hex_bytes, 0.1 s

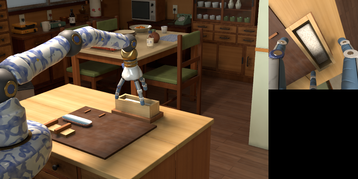R -14 594 1645, 9 99 12, 99 -7 -13, 142, tips 0 -82 147, 71 41 146, -71 41 147. Base. Camera 696, -1 33 95, 100 3 0

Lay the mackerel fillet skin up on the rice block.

7D77A27BD8008008000A780084D8007C07DA8008407DA800800800800
